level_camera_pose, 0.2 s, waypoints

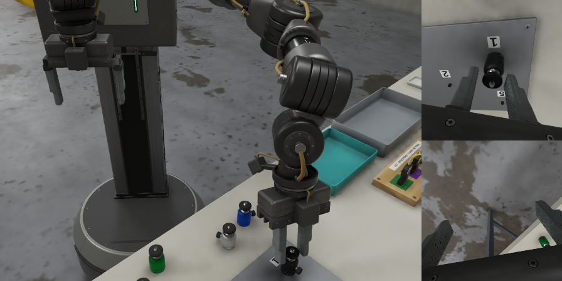R -231 358 647, 0 100 0, 100 0 6, 110. L 147 517 409, 6 97 -24, 91 5 40, 35. Camera 576, 1 58 82, 100 -2 0
R442590412500600500600500506110 L537629352506597476591505540035

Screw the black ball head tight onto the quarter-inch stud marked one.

R442589412 L537629352506597476591504540035
